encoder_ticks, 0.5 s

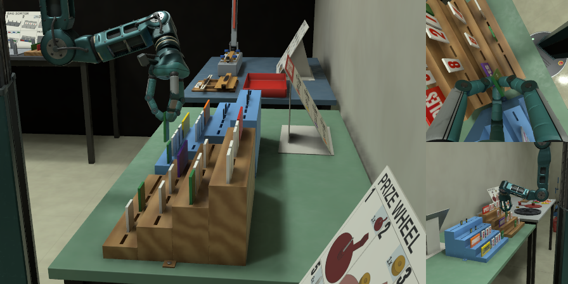R joints 13 -7 115 -55 -86 -125, 313 -198 197, -11 -32 -94, -20 93 -30, 8, tips 0 -13 152, 10 6 151, -11 6 152. Torso joints 844. Base. Camera 143 -1437 519, 21 93 -30, 97 -22 -1
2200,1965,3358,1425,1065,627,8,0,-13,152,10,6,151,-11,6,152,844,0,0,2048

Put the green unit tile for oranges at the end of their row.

1995,2057,3231,1449,919,797,0,0,-9,150,3,1,147,-6,3,150,844,0,0,2048
